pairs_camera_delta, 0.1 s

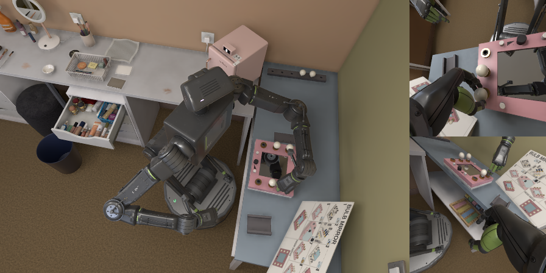R 14 363 1374, -3 24 97, 97 -21 8, 26, tips 15 18 124, 15 75 126, 6 43 74, -10 40 66, -21 39 59. L 400 237 1419, 34 33 88, 86 -49 -15, 28, tips 16 -23 124, 24 -67 125, 6 -67 125, -10 -42 56, -22 -41 51. Base. Camera 1441, 0 -49 -87

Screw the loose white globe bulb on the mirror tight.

R: position x=+0 y=+0 z=+0 grip=-1 thumb thumb_x=+0 thumb_y=+0 thumb_z=+0 index index_x=+0 index_y=+0 index_z=+0 middle middle_x=+0 middle_y=+0 middle_z=+0 ring ring_x=+0 ring_y=+0 ring_z=+0 little little_x=-1 little_y=+0 little_z=+0 | L: position x=+0 y=+1 z=+0 rotation rx=+0.1 ry=-2.0 rz=-4.6 grip=-1 thumb thumb_x=+0 thumb_y=+1 thumb_z=+0 index index_x=+0 index_y=-1 index_z=+0 middle middle_x=+0 middle_y=-1 middle_z=+0 ring ring_x=+0 ring_y=+0 ring_z=+0 little little_x=+0 little_y=+0 little_z=+0 | base forward=+0 left=+0 turn_left=+0.0
